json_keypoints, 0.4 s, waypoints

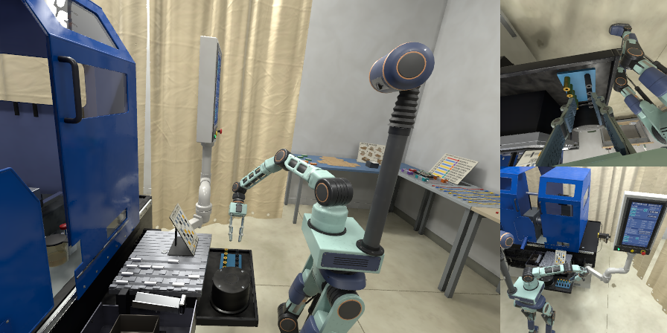R 390 -295 792, -1 65 -76, -99 -13 -9, 36. Base. Camera 375 886 1514, -2 -96 -26, -100 0 9
{"arm": {"points": [392.0, -373.6, 883.1, 417.9, -291.5, 794.9, 362.5, -298.7, 789.8]}, "base": [0.0, 0.0, 0.000]}

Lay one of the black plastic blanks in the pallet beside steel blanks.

{"arm": {"points": [384.2, -398.1, 845.0, 414.3, -313.5, 760.7, 358.3, -312.8, 760.0]}, "base": [0.3, 0.2, 0.000]}
